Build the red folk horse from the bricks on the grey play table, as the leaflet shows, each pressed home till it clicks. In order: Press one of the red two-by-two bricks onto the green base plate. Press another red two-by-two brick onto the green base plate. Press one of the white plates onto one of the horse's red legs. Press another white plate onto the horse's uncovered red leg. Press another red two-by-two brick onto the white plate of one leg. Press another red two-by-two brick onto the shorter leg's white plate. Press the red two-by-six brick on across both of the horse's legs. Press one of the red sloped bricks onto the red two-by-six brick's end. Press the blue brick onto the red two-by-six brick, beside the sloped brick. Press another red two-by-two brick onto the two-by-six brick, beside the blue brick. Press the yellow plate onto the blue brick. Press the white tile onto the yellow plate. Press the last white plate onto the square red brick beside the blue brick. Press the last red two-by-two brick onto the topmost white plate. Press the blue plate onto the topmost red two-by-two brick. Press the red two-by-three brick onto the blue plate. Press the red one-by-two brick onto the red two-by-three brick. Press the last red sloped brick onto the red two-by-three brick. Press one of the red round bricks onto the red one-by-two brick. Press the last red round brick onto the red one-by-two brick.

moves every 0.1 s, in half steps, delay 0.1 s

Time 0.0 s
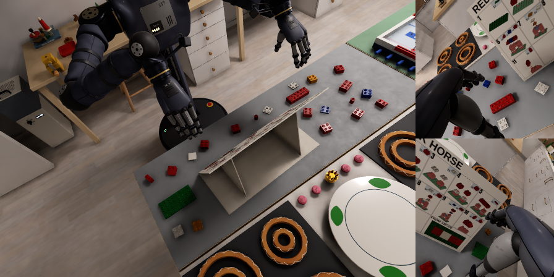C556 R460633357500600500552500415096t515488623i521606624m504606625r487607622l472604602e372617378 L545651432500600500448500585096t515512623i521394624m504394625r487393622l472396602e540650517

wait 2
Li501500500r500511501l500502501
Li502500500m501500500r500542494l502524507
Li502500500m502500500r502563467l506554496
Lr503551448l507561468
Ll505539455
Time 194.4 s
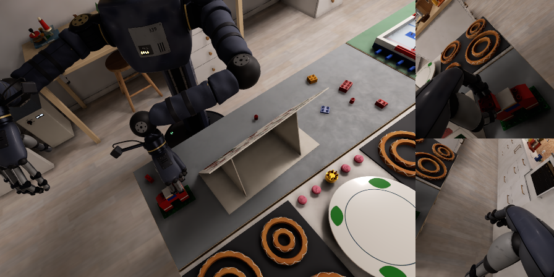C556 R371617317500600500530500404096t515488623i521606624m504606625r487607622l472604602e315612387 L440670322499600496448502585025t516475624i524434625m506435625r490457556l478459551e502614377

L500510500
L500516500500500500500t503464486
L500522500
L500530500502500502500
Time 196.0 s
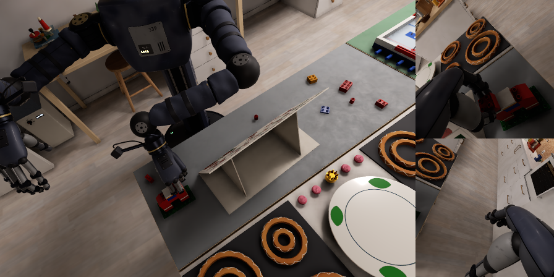C556 R371617317500600500530500404096t515488623i521606624m504606625r487607622l472604602e315612387 L440670322501600498449503586025t516474624i524434625m506434625r490457556l478459551e501614377

L498500500503502494500
L500502502
L502506502
L502508500
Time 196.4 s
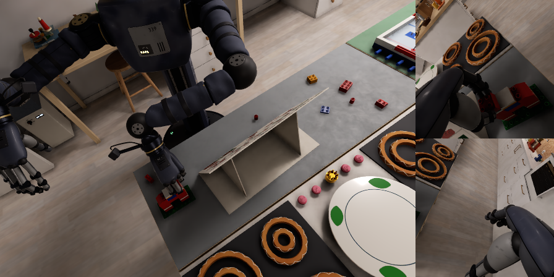C556 R371617317500600500530500404096t515488623i521606624m504606625r487607622l472604602e315612387 L440670322504600499450503586025t515475624i524434625m506434625r490457556l478459551e499613377

L500512500
L500518500
L500524500502502500500
L502532500504502499500
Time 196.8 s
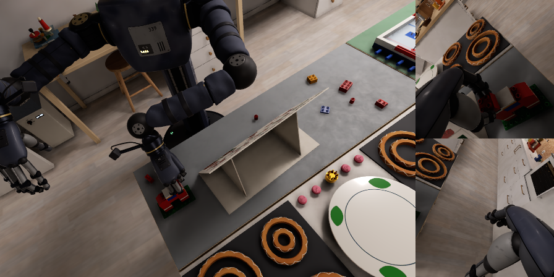C556 R371617318500600500530500404096t515488623i521606624m504606625r487607622l472604602e315612387 L440671322504600498450504586025t515474624i524434625m506434625r490457556l478459551e500614377

L502538500e498510500
L502538500
hold
L502528500
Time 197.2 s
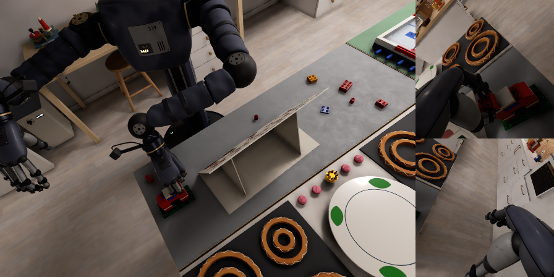C556 R371617318500600500530500404096t515488623i521606624m504606625r487607622l472604602e315612387 L440671322503600498450503587025t515475624i524435624m506434625r490457556l478459551e500613377

L500520500
L500518500
hold
hold
hold
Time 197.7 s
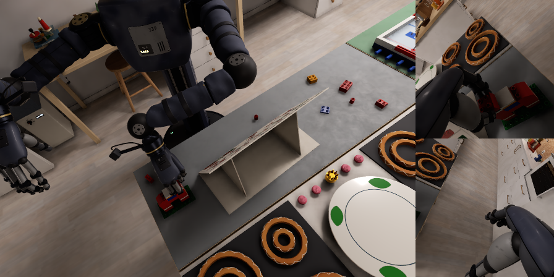C556 R371617317500600500530500404096t515488623i521606624m504606625r487607622l472604602e315612387 L440671322504600499450503587025t515475624i524435624m506434625r490457556l478459551e499613377

L500510500505498493500
L498504498507496489500
L498500498505498491500
L500500500503500494500
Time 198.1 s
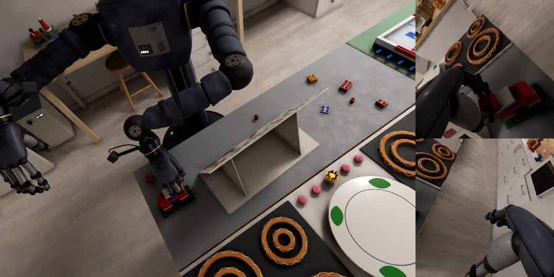C556 R371617317500600500530500404096t515488623i521606624m504606625r487607622l472604602e315612387 L440670321509600502449503586025t515475624i524434625m506434625r490457556l478459551e496612376

hold
L502506500
L500508500
L500512500
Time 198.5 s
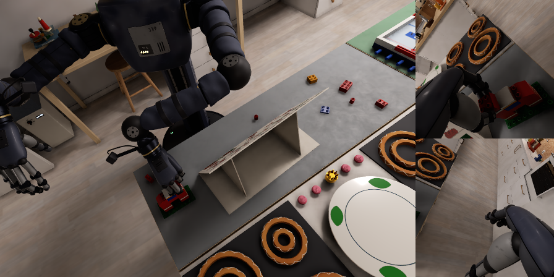C556 R371617317500600500530500404096t515488623i521606624m504606625r487607622l472604602e315612387 L440671322510599502449503586025t515474624i524434625m506434625r490457556l478459551e495612376

L500518500502500500500
L500524500
L500532500504500501500
L500538500
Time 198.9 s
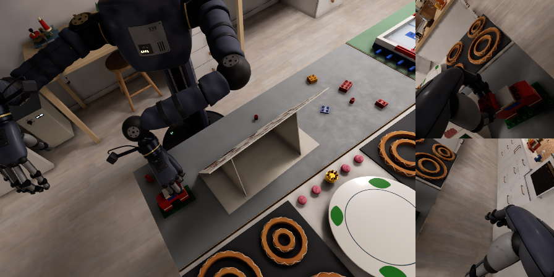C556 R371616318500600500530500404096t515488623i521606624m504606625r487607622l472604602e315612387 L440671322509600502448503586025t514474624i524435624m506434625r490457556l478459551e496613376

L500538500
hold
L500528500
L500520500504500497500
L500518500
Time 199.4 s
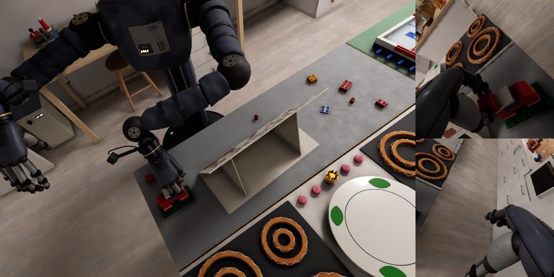C556 R371617318500600500530500404096t515488623i521606624m504606625r487607622l472604602e315612387 L440671321509600502448503586025t514475624i524435624m506434624r490457556l478459551e495613376

hold
hold
L500512500505500493500
L498504498507498489500
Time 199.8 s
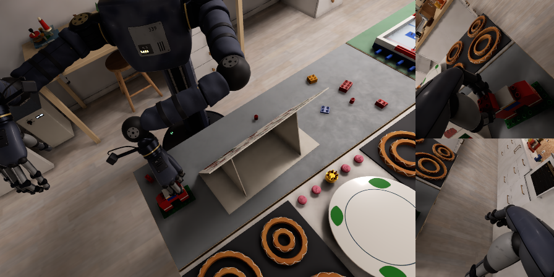C556 R371617317500600500530500404096t515488623i521606624m504606625r487607622l472604602e315612387 L440671322512599504448503586025t514474624i524435625m506434625r490457556l478459551e494613375

L498502498507498491500
L498500498503498494500
L500502500
L500506500
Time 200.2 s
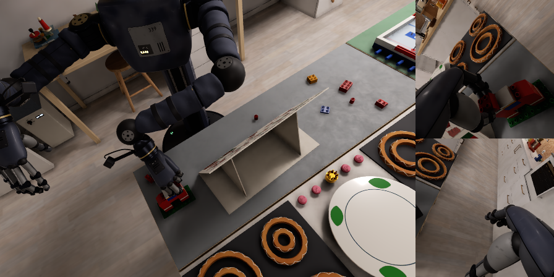C556 R371617317500600500530500404096t515488623i521606624m504606625r487607622l472604602e315612387 L440671321516598506447503585025t514474624i524434625m506434625r490457556l478459551e491613375

L502510500e496496499
L502512500
L500518500502500500500
L500524500
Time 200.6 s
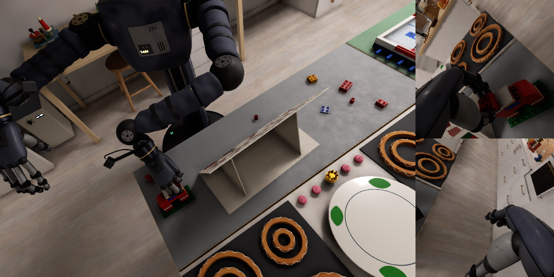C556 R371617317500600500530500404096t515488623i521606624m504606625r487607622l472604602e315612387 L440671321516598506447504585025t514474624i524435625m506434625r490457556l478459551e491612375

L500532500504500501500
L500538500
L502538500
hold
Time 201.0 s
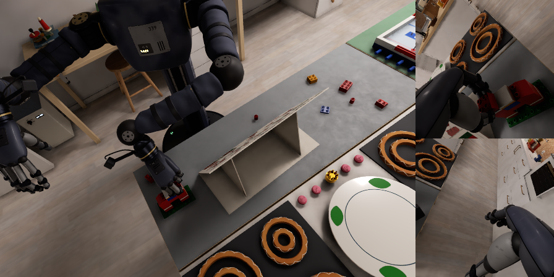C556 R371616318500600500530500404096t515488623i521606624m504606625r487607622l472604602e315612387 L440672321516599506447503584025t513474624i524435624m506434625r490457556l478459551e491613375

L502528500
L502520500
L500518500
hold
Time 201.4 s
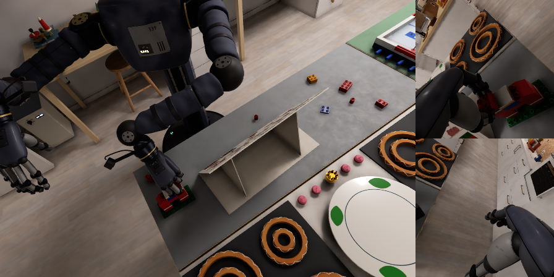C556 R371617317500600500530500404096t515488623i521606624m504606625r487607622l472604602e315612387 L440671321516599507447503585025t513475624i524435624m506434625r490457556l478459551e491613375

hold
hold
L500512500503500494500
L498504498507500489500
L498502498507500491500
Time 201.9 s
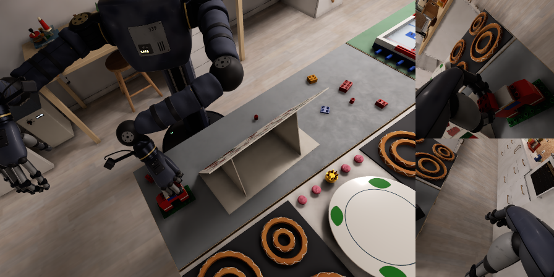C556 R371617317500600500530500404096t515488623i521606624m504606625r487607622l472604602e315612387 L440671321519598508447503585025t514474624i524435624m506434625r490457556l478459551e488612374

L500500498503500495500
L500502500502500498500
L502506500
L502510500
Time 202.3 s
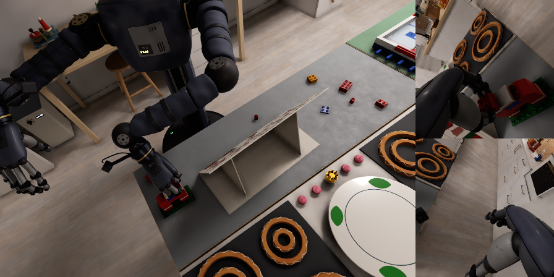C556 R371617317500600500530500404096t515488623i521606624m504606625r487607622l472604602e315612387 L440671321522597510447503585025t514475624i525435625m506434625r490457556l478459551e487612374

L500512500
L500518500
L500524500
L502532500504500501500
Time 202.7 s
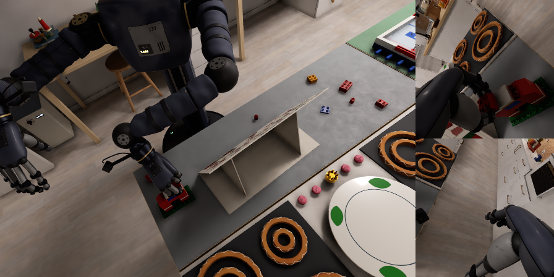C556 R371617317500600500530500404096t515488623i521606624m504606625r487607622l472604602e315612387 L440671321522597509447504584025t514474624i524435624m506434625r490457556l478459551e487612374

L502538500
L502538500
L502536500504500499500
L502528500
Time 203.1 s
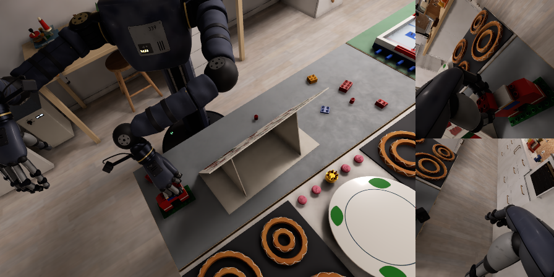C556 R371616318500600500530500404096t515488623i521606624m504606625r487607622l472604602e315612387 L440672321521597510446503584025t513475624i524435624m506434624r490457556l478459551e487613374

L502520500
L502518500502502500500
hold
hold
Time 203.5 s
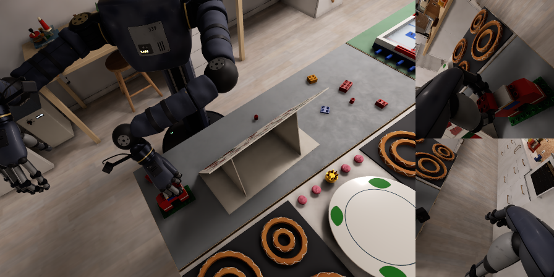C556 R371617317500600500530500404096t515488623i521606624m504606625r487607622l472604602e315612387 L440672321521597510446503584025t513475624i524435624m506434625r490457556l478459551e487613374

L500512500505500493500
L500504498507500489500
L500502498507500491500
L500500500503500494500
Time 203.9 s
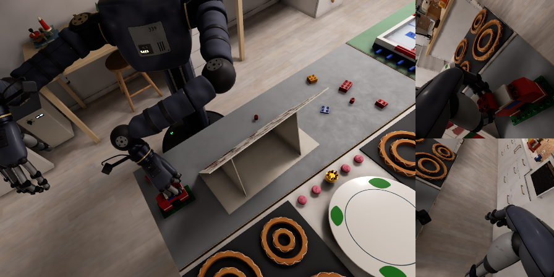C556 R371617317500600500530500404096t515488623i521606624m504606625r487607622l472604602e315612387 L440672321526596513446503584025t513475624i524435624m506434625r490457556l478459551e484612374

L500502500
L502506500
L502510500
L502512500
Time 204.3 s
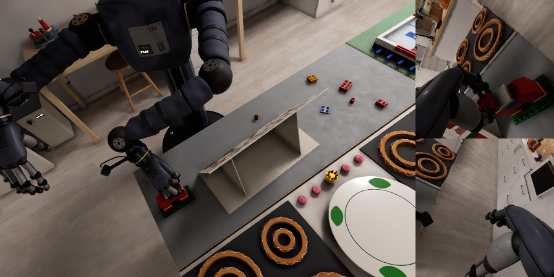C556 R371617317500600500530500404096t515488623i521606624m504606625r487607622l472604602e315612387 L440672321528595513447504584025t514474624i525435625m506434625r490457556l478459551e483613374

L502518500502500500500e498500500
L502524500
L502532500504500501500
L502538500
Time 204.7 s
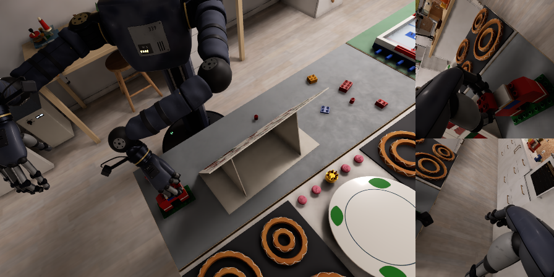C556 R371617318500600500530500404096t515488623i521606624m504606625r487607622l472604602e315612387 L439672321528595513446504584025t513474624i524435625m506434625r490457556l478459551e483612374

L502538500
L502534500
L502524502
L502516502502502500500
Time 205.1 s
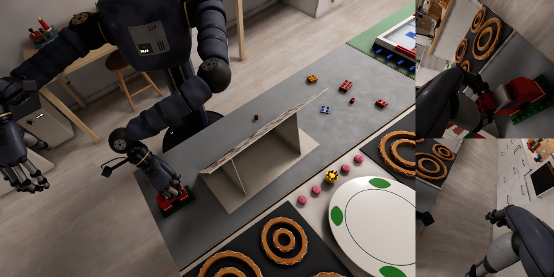C556 R371617318500600500530500404096t515488623i521606624m504606625r487607622l472604602e315612387 L439673321527595514446503584025t512474624i524435625m506434624r490457556l478459551e482613374

L502516500
hold
L502516502
hold
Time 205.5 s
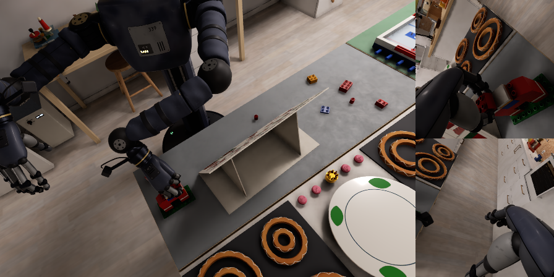C556 R371617317500600500530500404096t515488623i521606624m504606625r487607622l472604602e315612387 L439673321528595514446503584025t512474624i524434625m506434625r490457556l478459551e483612374

L502516500
L500510500503500494500
L500504500507502489500
L500502500507502491500
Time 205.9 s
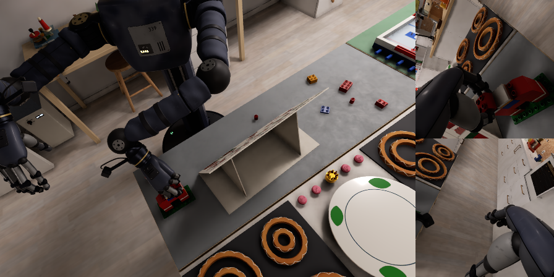C556 R371617317500600500530500404096t515488623i521606624m504606625r487607622l472604602e315612387 L439672321532594516447503585025t513474624i525434625m506434625r490457556l478459551e480612374

L500500500503500494500
L500502500
L502506500
L502508500
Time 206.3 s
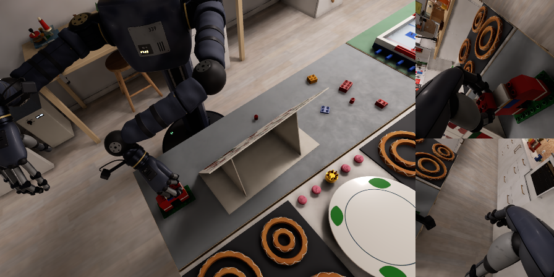C556 R371617317500600500530500404096t515488623i521606624m504606625r487607622l472604602e315612387 L439672321534592517447504585025t513474624i525434625m506434625r490457556l478459551e479612374

L502510500
L502518500502500500500
L502524500
L502532500
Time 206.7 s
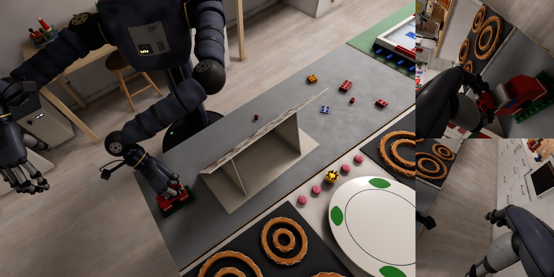C556 R371617318500600500530500404096t515488623i521606624m504606625r487607622l472604602e315612387 L439673321534592517447504585025t512474624i524434625m506434625r490457556l478459551e478613374

L502538500504500501500
L502538500
L502528502
L503514504t509468487i497518495m500517493
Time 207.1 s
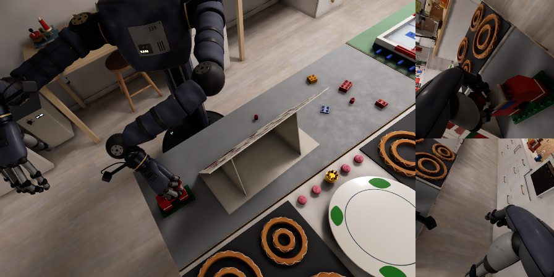C556 R371617317500600500530500404096t515488623i521606624m504606625r487607622l472604602e315612387 L439675321534592518446503584018t510469622i524436624m506436624r490457556l478459551e478614374

L502506502500502500500
L502506502
hold
hold
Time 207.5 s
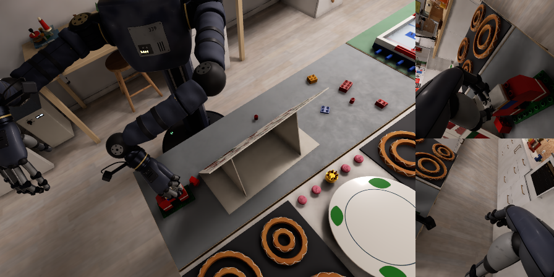C556 R371617317500600500530500404096t515488623i521606624m504606625r487607622l472604602e315612387 L440674321534592518446503584017t511469623i524436625m507437625r490457556l478459551e478614374

hold
hold
hold
hold
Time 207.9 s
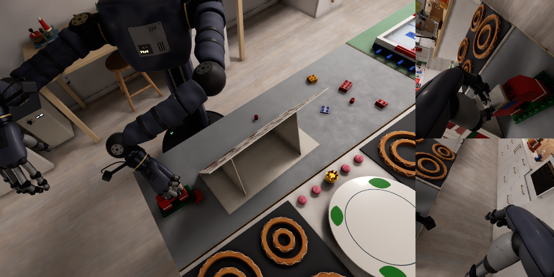C556 R371617317500600500530500404096t515488623i521606624m504606625r487607622l472604602e315612387 L440674321534592518447503584017t511469623i524436625m507437625r490457556l478459551e478614374

hold
hold
hold
hold
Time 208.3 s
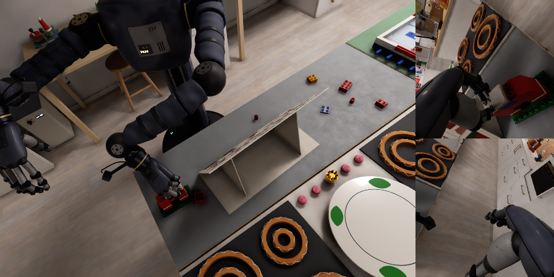C556 R371617317500600500530500404096t515488623i521606624m504606625r487607622l472604602e315612387 L440674321534592518447503584017t511469623i524436625m507437625r490457556l478459551e478614374

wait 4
L500504502t507470487m498516492
L500502502t506480493i498509496m498508495r500501502l500500501
Lt505502500i499494499m499493499r500501504l501502505
L502500500t505518501i501483500m500483500r500503507
L502498500t505522502i500482501m500480501r500502507l501502506
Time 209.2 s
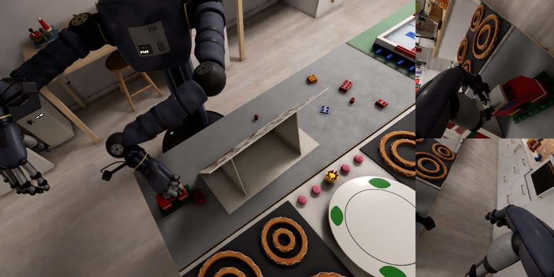C556 R371617317500600500530500404096t515488623i521606624m504606625r487607622l472604602e315612387 L439674321534592518447503585020t511469623i524433624m506434624r490458559l479460554e478614374

L500494500t504524501m500487501r500501505
L500484500t505518500i499495500r500500502l500500503
L500468500t503509500r500500502
L500452500t500498500i500501500e504468497
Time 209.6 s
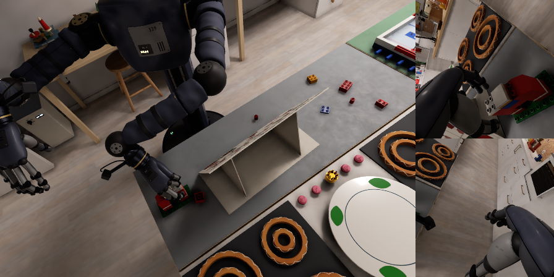C556 R371617317500600500530500404096t515488623i521606624m504606625r487607622l472604602e315612387 L440672321534592518447503585062t516494624i524417625m506418625r490460565l479461559e479612374

L500450500t498494500i500501500e502468500
L500468500t499494500e500478500
L500488500e500492500
hold
